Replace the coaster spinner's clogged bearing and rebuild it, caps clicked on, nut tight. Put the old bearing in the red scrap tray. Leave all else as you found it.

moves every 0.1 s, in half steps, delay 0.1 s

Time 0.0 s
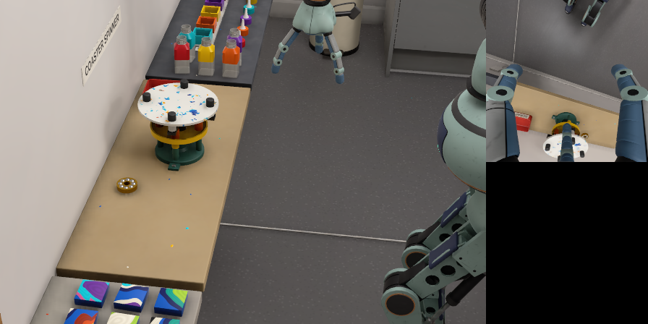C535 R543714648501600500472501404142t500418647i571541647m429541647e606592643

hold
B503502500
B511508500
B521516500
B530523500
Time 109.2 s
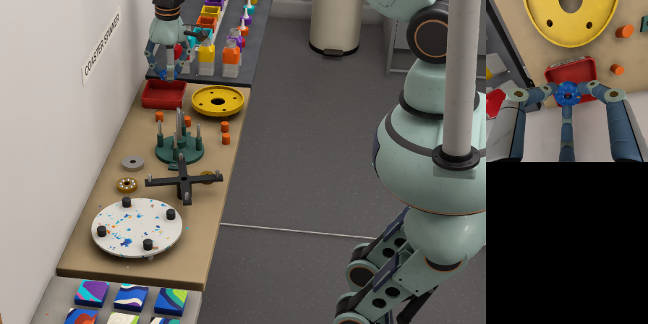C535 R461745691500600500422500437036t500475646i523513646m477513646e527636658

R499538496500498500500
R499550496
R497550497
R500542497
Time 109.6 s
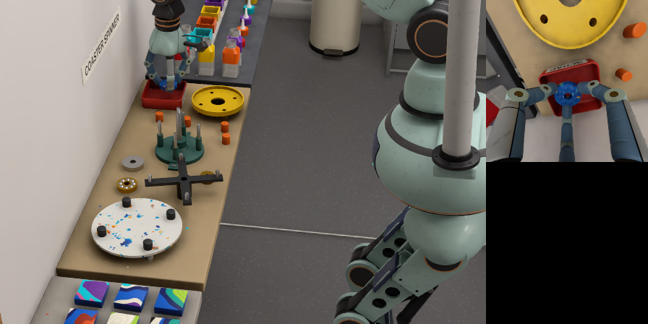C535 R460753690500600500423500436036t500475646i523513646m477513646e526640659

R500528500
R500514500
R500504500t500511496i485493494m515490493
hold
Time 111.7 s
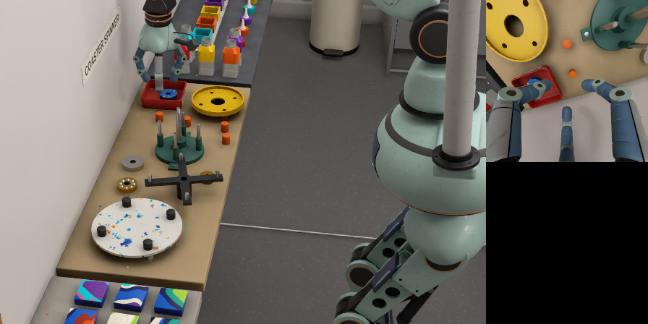C535 R457737665499600500416499446054t500465646i530517646m470518647e528627645

R483496399499514499500
R485498397500514500500
R485500397500516500500
R485504397497516500500
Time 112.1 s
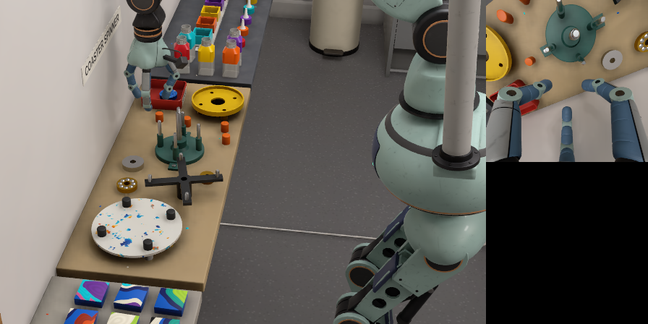C535 R453736642500600501410500456054t500465646i530517646m470518647e526625634

R483508396497514500500
R483512399499514501500
R485516397500514500500
R485522400500514500500
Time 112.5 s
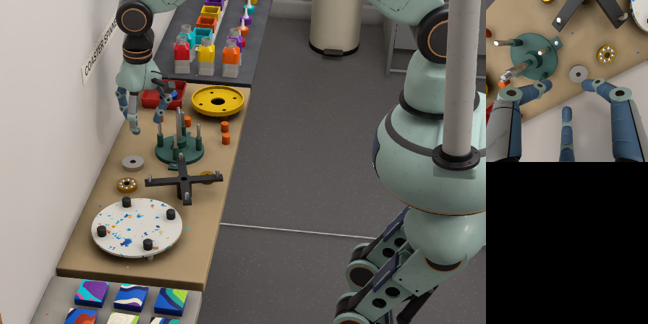C535 R450738620499600500406500467054t500465646i530517646m470518647e524628623

R484532406497512500500
R487540417497512500500
R491546449
R497544479
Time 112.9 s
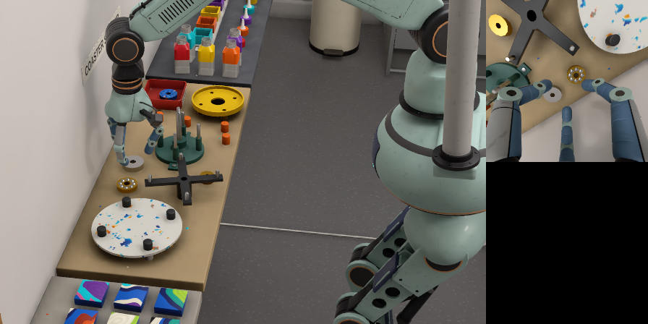C535 R447744600500600500403500476054t500465646i530517646m470518647e520635613

R500528494
hold
R500500500
hold
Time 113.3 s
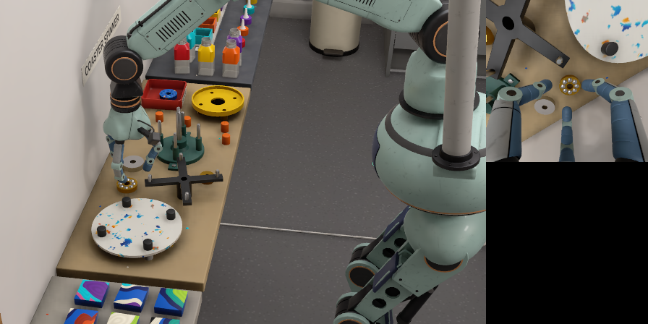C535 R447750597500600500403500477054t500465646i530517646m470518647e519640611

R499500501500502500500
hold
hold
hold
R497510500500506500500
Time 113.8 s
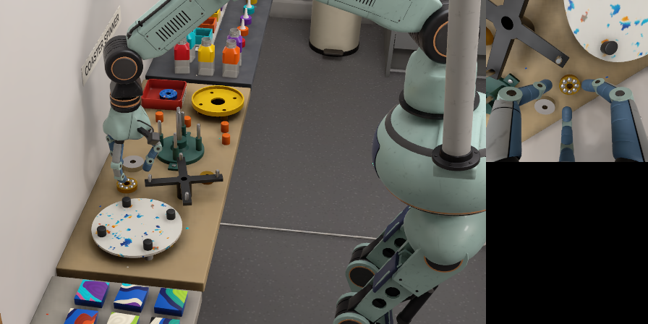C535 R446750597500600500403500478054t500465646i530517646m470518647e519640611

R494522500500510500500
R492532500500512500500
R492534500500510500500
R496532501
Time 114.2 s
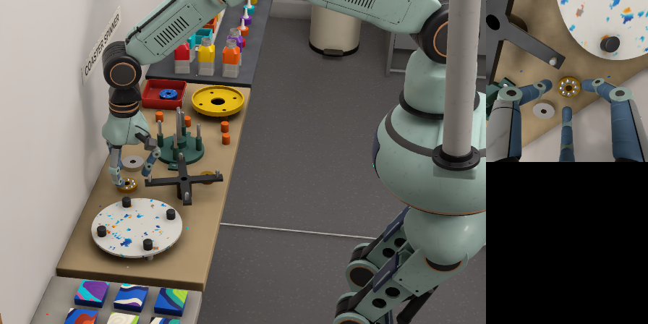C535 R445754597500600500401500483054t500465646i530517646m470518647e517643611

R500526500
R500514500
hold
hold
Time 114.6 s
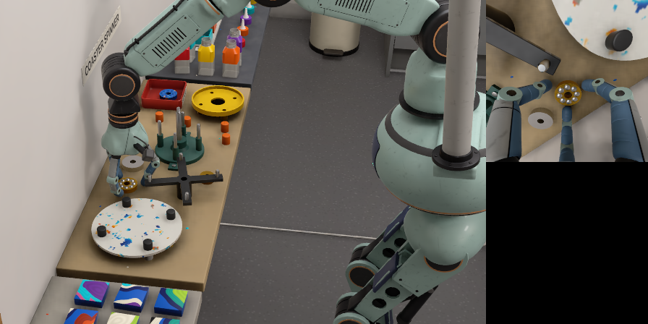C535 R445760597500600500401500486054t500465646i530517646m470518647e516647611

hold
Rt500511500i490494500m510494500
hold
Rt500512500i490494500m511494500
Rt500501499i497498498m503498498
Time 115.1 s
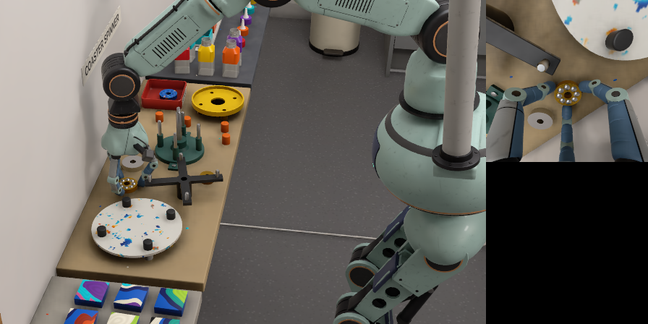C535 R445760597500600500401500486039t500473647i524514647m476514647e516647611

Rt500505497i492495496m508496496
Rt500507496i488493494m511494494
R501486501i489494495
R504460504500498500500m510495496
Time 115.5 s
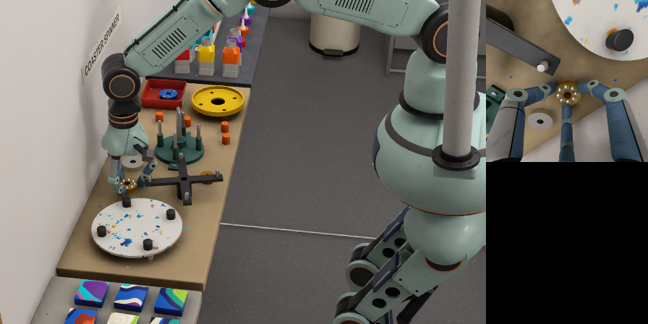C535 R445760597500600500401500486037t500474646i524513646m477513646e516647611

R512434516501494501500
R524420529501486501500
R535418544500480500500t500508497i488494495m511495496
R543424556500476497500t500510496i486493494m513494494
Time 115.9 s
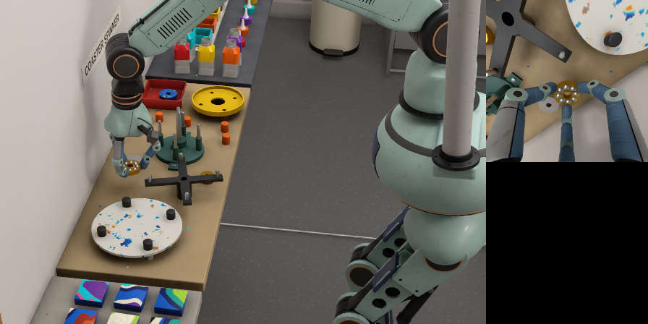C535 R447748600499600500402499480037t500474646i523513646m477513646e520636613

R548434564501474499500t500511496i485492493m514493494
R551442567501472499500
R553446573501470499500i485491493
R555454575501468499500
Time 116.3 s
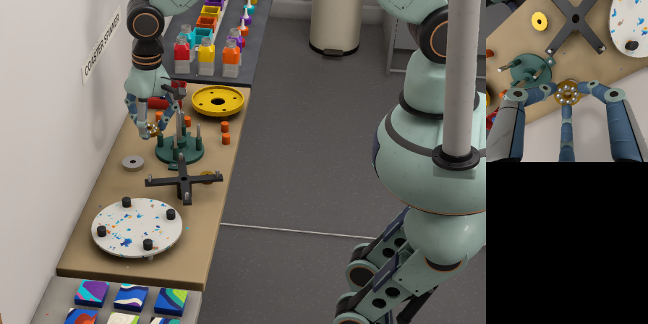C535 R457733614499600500408499462036t500474646i523513646m477513646e530620621

R552462569501470499500
R545474561501474499500
R532492544501480499500
R516514523
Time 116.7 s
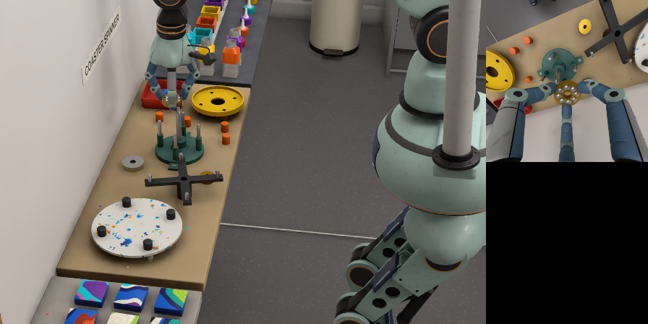C535 R468724629499600500418499442036t500474646i523513646m477513646e539610627

R505520509
hold
R500502500500500500500
hold
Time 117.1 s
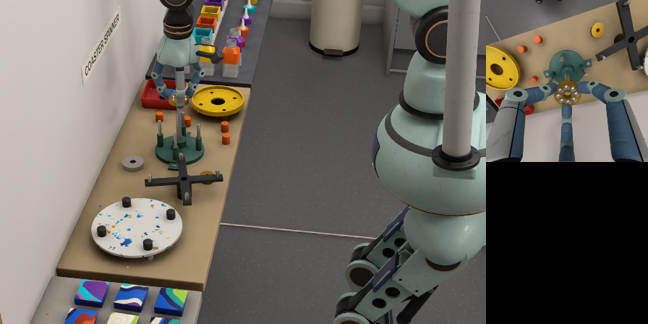C535 R471727632500600500421500439036t500474646i523513646m477513646e539610629

hold
R499512499
R497526500
R497534500
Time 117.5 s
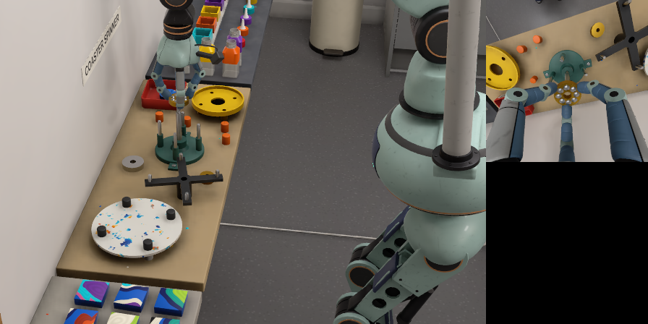C535 R471728632499600500421500439036t500474646i523513646m477513646e539610629

R499536501
R500542500
R500552500
R500556500
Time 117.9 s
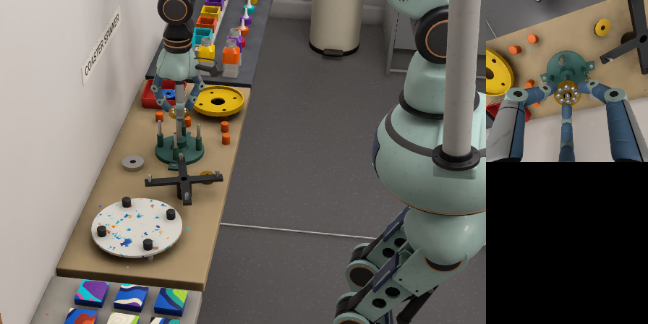C535 R470736632500600500421500439036t500474646i523513646m477513646e535614629

R500558500
R500552500
R500542500
R500520500
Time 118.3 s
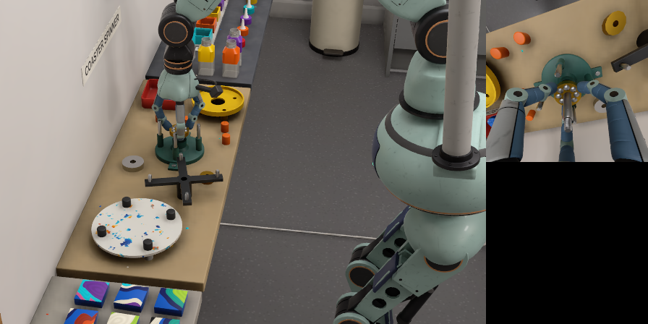C535 R470749632500600500421500439036t500474646i523513646m477513646e529621629

R500506500
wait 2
Rt500505498i492496497m507497497
Rt500501500i499500500m501500500
Rt500498500i502501500m498501500
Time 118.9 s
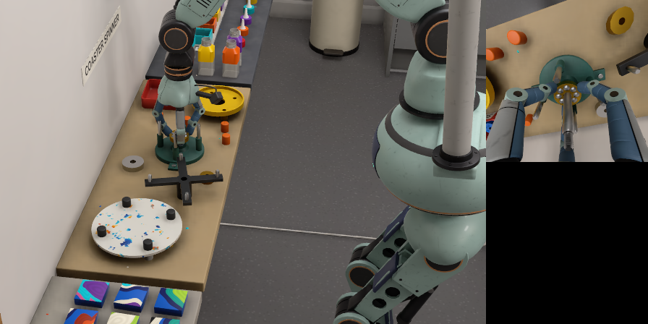C535 R470751632500600500421500439037t500474646i524513646m477513646e528622630

Rt500496500i503502500m497502500
Rt500490500i508505500m492505500
R499494499t500491500i509506500m492505500
R500468500
R500440500i503503500
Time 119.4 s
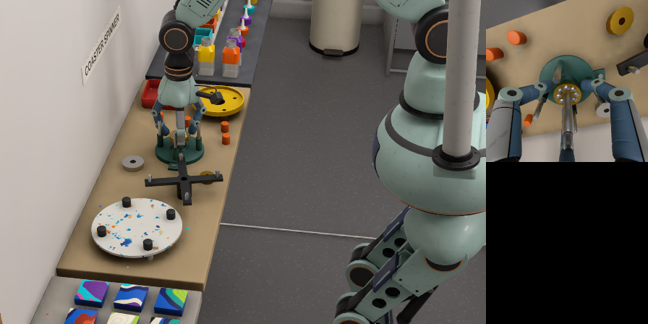C535 R470751632500600500421500439054t500465646i531517646m470517646e528622629

R500414500499500499500
R499404499499502499500t500500501i499500501
R490418492500510500500
R479438486500520500500i499499500
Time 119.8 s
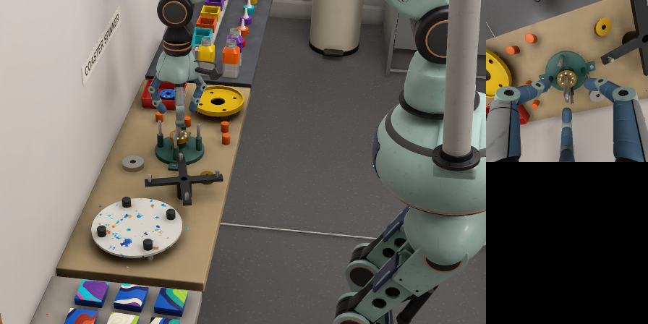C535 R470734632500600500421500439060t500463646i534520646m467519646e536613629

R470464482499528499500
R463486477499532499500
R460504474500536500500
R460514474500536500500
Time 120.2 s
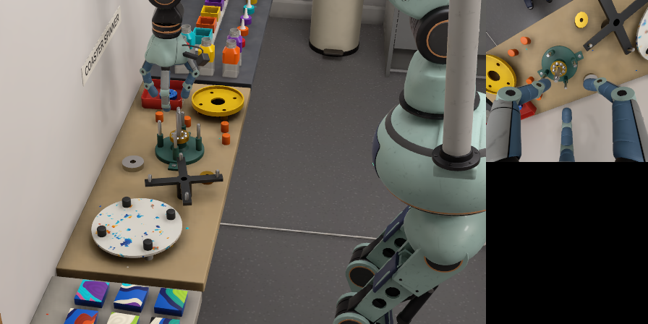C535 R464725628500600500410500455059t500463647i532519646m467519646e536613627

R461522476500536500500
R460530477500536500500
R460538477499536501500
R460548477499536501500
